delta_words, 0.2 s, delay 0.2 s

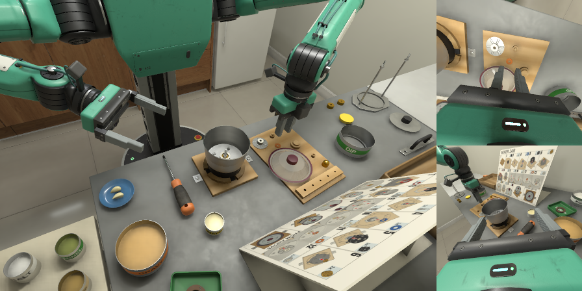R -127 367 383, 94 26 -23, -23 0 -97, 110. L 216 473 504, 0 100 0, 86 0 51, 25. Base. Camera 550, 4 74 67, 100 -6 0

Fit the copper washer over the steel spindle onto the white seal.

R right 0 L down 34 cw 3 B500500500
